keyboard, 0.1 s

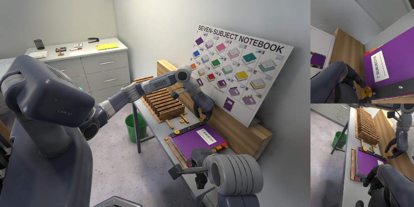R 127 479 264, 0 100 0, -1 0 100, 19, tips 17 24 106, 17 70 108, 6 44 74, -10 41 66, -21 39 60. L 223 503 560, 15 98 15, -72 0 69, 10, tips 15 -28 124, 16 -63 125, 7 -44 70, -10 -41 62, -21 -39 57. Base. Camera 594, 0 60 80, 100 1 0

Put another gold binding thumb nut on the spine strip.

R> x1 L> f2 x10
